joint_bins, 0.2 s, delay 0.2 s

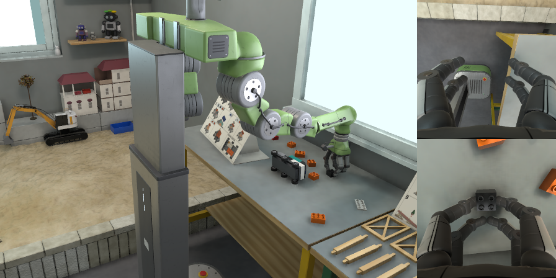R joints -7 35 30 24 145 108 69, 648 -130 19, 0 0 -100, 13 99 0, 26, tips 19 -21 146, 18 21 146, -18 8 142, -18 -7 142. L joints 81 -18 69 58 126 140 -134, 147 593 59, 0 0 -100, 100 2 0, 72, tips 18 44 147, 18 -44 146, -18 -43 147, -18 43 147. Torso joints 698. Base. Camera -559 -1125 798, 46 79 -40, 87 -49 2

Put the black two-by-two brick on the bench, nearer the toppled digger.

128 126 133 128 126 132 119 20 128 128 128 128 128 128 128 128 128 128 128 128 128 128 128 128 128 128 128 145 128 128 128 128 128 128 128 128 128 128 128 128 128 128 128 128
